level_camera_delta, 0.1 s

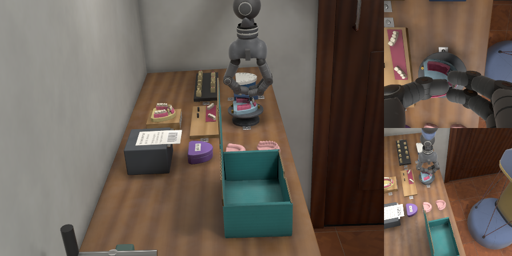R 128 549 1318, 0 100 0, 99 0 -10, 0, tips 0 -10 157, 15 9 159, -15 8 159. Base. Camera 634, -3 44 90, 100 8 0

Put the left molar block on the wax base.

R469498521500516500518t500490502i500510501m500511501
